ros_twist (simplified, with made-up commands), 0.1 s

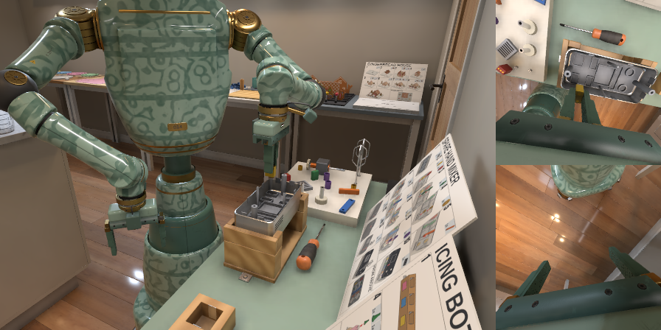R 386 -140 774, 0 0 -100, 0 100 0, 110. L 453 192 984, -1 -1 -100, 73 -69 0, 13. Base. Camera 1118 -67 1283, -88 27 -38, 29 96 0

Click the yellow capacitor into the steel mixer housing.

right_twist: {linear: {x: 0.000, y: 0.000, z: 0.000}, angular: {x: 0.00, y: 0.00, z: 0.00}}
right_gripper: {position: 0.110}
left_twist: {linear: {x: -0.005, y: -0.003, z: -0.132}, angular: {x: 0.00, y: 0.00, z: 0.00}}
left_gripper: {position: 0.000}
cmd_vel: {linear: {x: 0.000, y: 0.000}, angular: {z: 0.00}}
